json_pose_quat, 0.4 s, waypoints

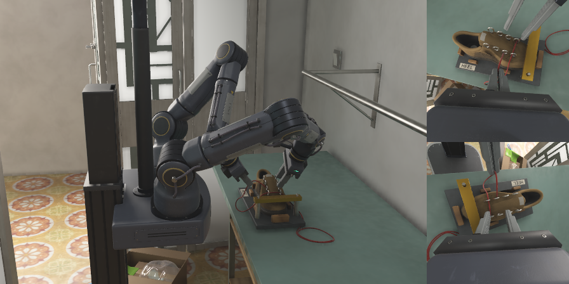R 434 17 918, -30 43 -85, 16 90 40, 34. L 326 39 906, 58 26 -77, 15 -97 -21, 2. Base. Camera -24 -1472 1535, 14 94 -30, 99 -15 0
{"right": {"position": [0.434, 0.017, 0.918], "rotation": [0.167, -0.046, -0.961, -0.217], "gripper": 0.034}, "left": {"position": [0.326, 0.039, 0.906], "rotation": [0.124, -0.941, -0.040, -0.313], "gripper": 0.002}, "base": [0.000, 0.000, 0.000]}

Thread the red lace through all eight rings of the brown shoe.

{"right": {"position": [0.433, 0.017, 0.918]}, "left": {"position": [0.334, 0.040, 0.894], "rotation": [0.122, -0.946, -0.031, -0.297], "gripper": 0.000}}
